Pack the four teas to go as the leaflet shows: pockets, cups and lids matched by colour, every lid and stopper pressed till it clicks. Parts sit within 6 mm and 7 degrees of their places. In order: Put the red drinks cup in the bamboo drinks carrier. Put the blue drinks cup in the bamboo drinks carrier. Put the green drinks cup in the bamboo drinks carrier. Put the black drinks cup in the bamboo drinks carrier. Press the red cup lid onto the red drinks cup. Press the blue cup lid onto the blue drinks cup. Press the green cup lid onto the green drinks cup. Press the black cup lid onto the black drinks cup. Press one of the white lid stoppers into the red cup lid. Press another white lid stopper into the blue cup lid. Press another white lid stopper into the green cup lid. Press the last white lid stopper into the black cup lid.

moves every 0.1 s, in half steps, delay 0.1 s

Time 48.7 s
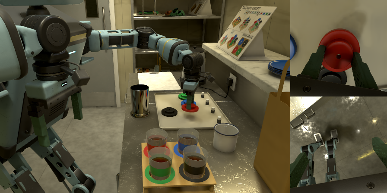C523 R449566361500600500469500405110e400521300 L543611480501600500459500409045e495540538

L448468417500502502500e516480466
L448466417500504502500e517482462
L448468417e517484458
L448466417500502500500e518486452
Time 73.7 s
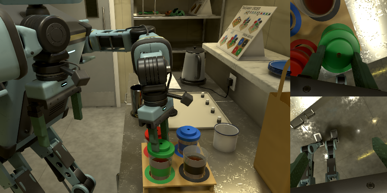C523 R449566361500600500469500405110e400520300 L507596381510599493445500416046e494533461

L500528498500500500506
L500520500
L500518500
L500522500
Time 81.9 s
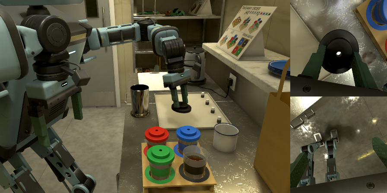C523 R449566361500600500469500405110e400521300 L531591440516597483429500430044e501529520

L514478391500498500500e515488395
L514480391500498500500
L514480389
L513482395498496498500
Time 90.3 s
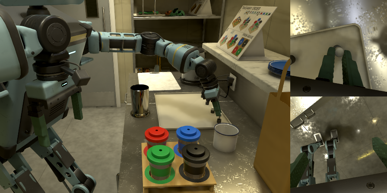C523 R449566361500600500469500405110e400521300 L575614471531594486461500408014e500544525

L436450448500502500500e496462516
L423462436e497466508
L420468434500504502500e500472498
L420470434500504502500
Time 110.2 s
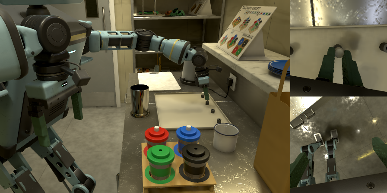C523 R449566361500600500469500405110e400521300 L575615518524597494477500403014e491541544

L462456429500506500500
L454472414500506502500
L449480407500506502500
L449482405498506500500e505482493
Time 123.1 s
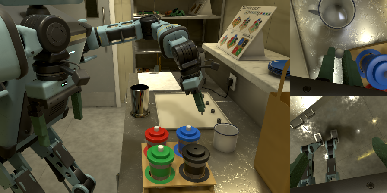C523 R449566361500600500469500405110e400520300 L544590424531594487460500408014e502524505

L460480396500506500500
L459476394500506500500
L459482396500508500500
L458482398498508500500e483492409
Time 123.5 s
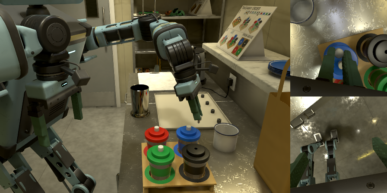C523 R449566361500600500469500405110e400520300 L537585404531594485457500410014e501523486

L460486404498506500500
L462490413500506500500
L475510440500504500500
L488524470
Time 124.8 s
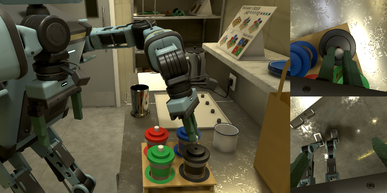C523 R449566360500600500469500405110e400520300 L532591383530594484453500412014e496528466

L504524499
L502520500
L500518500
L500518500
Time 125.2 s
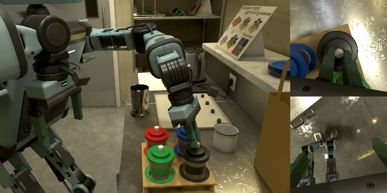C523 R449566361500600500469500405110e400520300 L532595383530594484453500412014e496531465

L500520500
L500522500e500506498
Le500506498
hold
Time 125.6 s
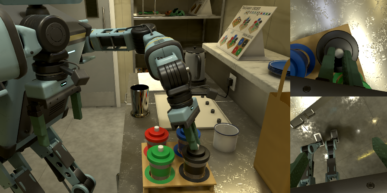C523 R449566361500600500469500405110e400521300 L532596383531593483453500412014e496531465

L502520500
hold
L500518500502500502511
L500510500
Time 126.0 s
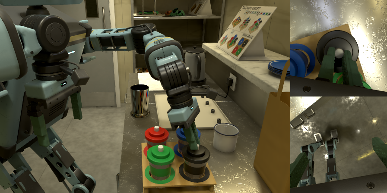C523 R449566361500600500469500405110e400521300 L532596383531594483453500412018e496531465

L502498500502500502512
L502496500
L502492500
L500480500
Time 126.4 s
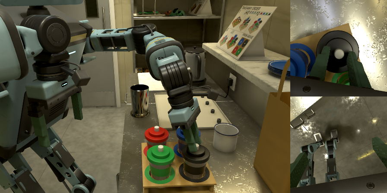C523 R449566361500600500469500405110e400521300 L532595383530594484453500412030e496531465

L500462500500500500540
L498436502500500500540e497464508
L493420505500500500540e495448509
L476416517501500504540
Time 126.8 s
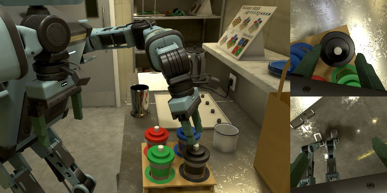C523 R449566361500600500469500405110e400520300 L531583383530594484453500412071e496523466

L456430531505500509539
L436450544510500515500
L421466555513500522500
L414476560513500526500e507478541
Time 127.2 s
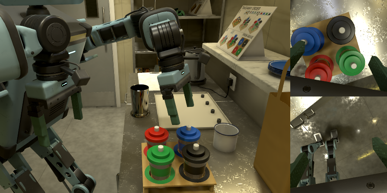C523 R449566361500600500469500405110e400521300 L519571392520597489453500412110e497515474

L414478560513500524500e505478541
L416480556511500522500e503480537
L423482551512500520500
L443488539510500515500
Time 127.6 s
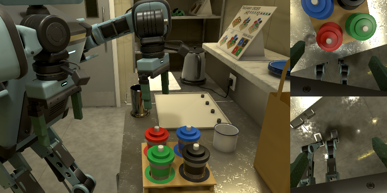C523 R449566361500600500469500405110e400520300 L500565405504600498452500412110e497511482

L465492526507500511500
L482496514
hold
hold
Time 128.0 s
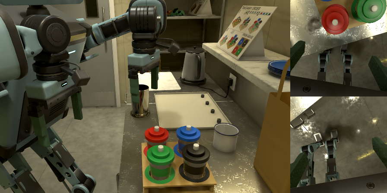C523 R449566361500600500469500405110e400520300 L496564407501600500453500412110e498511484

hold
hold
hold
hold
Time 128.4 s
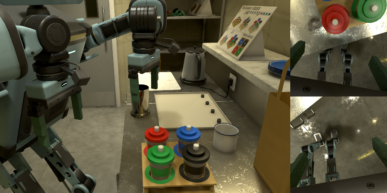C523 R449566361500600500469500405110e400520300 L496564407500600500452500412110e498511484

hold
hold
hold
hold
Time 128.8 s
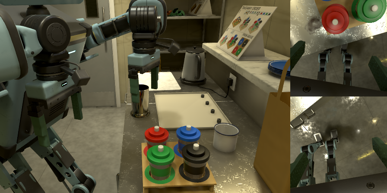C523 R449566361500600500469500405110e400520300 L496564407500600500452500412110e498511484

done
